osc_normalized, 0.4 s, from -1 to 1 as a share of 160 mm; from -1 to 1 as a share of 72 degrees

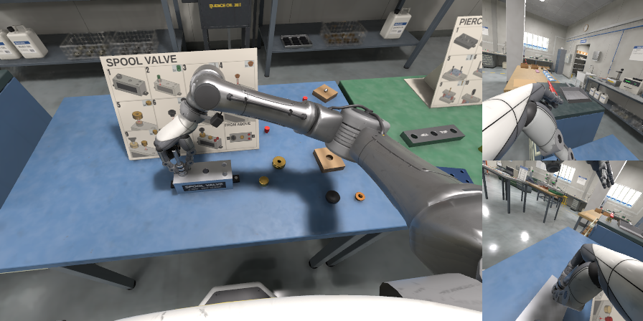R 472 124 87, -24 -1 -97, -21 98 4, 7, tips 15 32 134, 17 62 135, 7 49 68, -12 46 60. L 413 515 330, 75 6 -66, -7 -98 -17, 104, tips 9 10 133, 25 -112 135, 6 -113 135, -11 -113 131. Base. Head -6 54. Camera 127 -4 578, 58 -6 -81, -10 -100 0

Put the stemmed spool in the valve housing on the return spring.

[0.002, 0.003, 0.037, 0.000, 0.000, 0.000, 1.00, 0.000, 0.000, 0.000, 0.000, 0.000, 0.000, 0.000, 0.000, 0.000, 0.000, 0.000, 0.000, 0.000, 0.000, 0.000, 0.000, 0.000, 0.000, -1.00, 0.000, 0.000, 0.000, 0.000, 0.000, 0.000, 0.000, 0.000, 0.000, 0.000, 0.000, 0.000, 0.000, 0.000, 0.000, 0.000, 0.000]
